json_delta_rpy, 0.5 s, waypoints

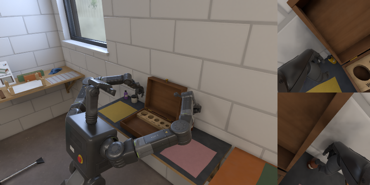R 713 -242 130, 0 0 -100, 100 1 0, 22, tips 15 21 124, 15 73 125, 6 43 74, -10 40 66, -21 39 60. L 634 212 138, 0 -5 -100, -100 -1 0, 19, tips 15 -23 124, 16 -71 125, 6 -44 74, -10 -40 66, -21 -39 60. Base. Camera -272 -759 861, 60 65 -46, 72 -69 -3

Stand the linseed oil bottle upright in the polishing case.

{"right": {"position": {"x": 0.0, "y": 0.0, "z": -2.0}, "rotation": {"roll": 0.0, "pitch": 0.5, "yaw": 0.4}, "thumb": {"thumb_x": 0.0, "thumb_y": -0.3, "thumb_z": 0.0}, "index": {"index_x": 0.6, "index_y": -0.5, "index_z": -0.4}, "middle": {"middle_x": -0.1, "middle_y": 0.1, "middle_z": 0.0}, "ring": {"ring_x": -0.1, "ring_y": 0.1, "ring_z": 0.0}, "little": {"little_x": -0.4, "little_y": 0.0, "little_z": -0.1}}, "left": {"position": {"x": 0.0, "y": 0.0, "z": 2.0}, "thumb": {"thumb_x": 0.1, "thumb_y": 0.3, "thumb_z": 0.1}, "index": {"index_x": -0.1, "index_y": -0.2, "index_z": 0.0}, "middle": {"middle_x": -0.1, "middle_y": -0.2, "middle_z": -0.6}, "ring": {"ring_x": -0.1, "ring_y": 0.4, "ring_z": -0.4}, "little": {"little_x": 0.2, "little_y": 0.0, "little_z": 0.0}}}
